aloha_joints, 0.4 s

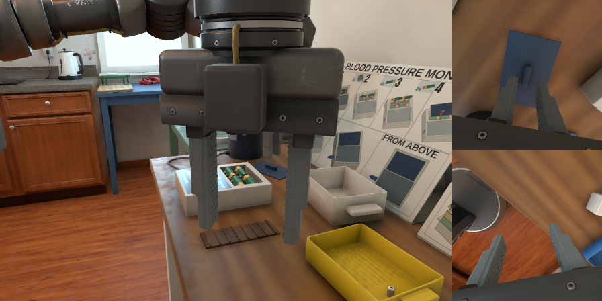R joints 131 41 -112 137 -72 25 -46, 385 -257 188, 0 0 -100, 77 -64 0, 54. L joints 102 7 -132 49 -65 35 -113, 683 219 53, 0 0 -100, -93 -36 0, 24. Torso joints 703. Camera 292 -447 310, 35 88 -32, 93 -37 -1
[1.781, 0.118, -2.310, 0.854, -1.127, 0.615, -1.972, 0.22, 2.280, 0.707, -1.950, 2.388, -1.251, 0.430, -0.801, 0.49, 0.703]

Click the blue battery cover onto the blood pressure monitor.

[1.699, 0.118, -2.256, 0.798, -1.140, 0.547, -2.015, 0.22, 2.280, 0.708, -1.951, 2.388, -1.251, 0.430, -0.802, 0.49, 0.703]
